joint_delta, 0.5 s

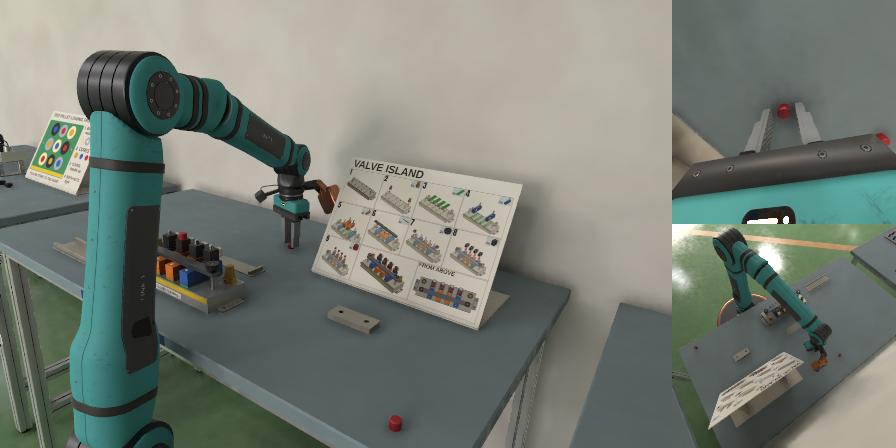R joints -1 5 108 0 66 30, 685 15 22, 0 0 -100, 48 88 0, 32. Camera -385 -568 469, 88 37 -31, 40 -92 4

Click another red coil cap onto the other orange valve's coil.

R499502504500495501476
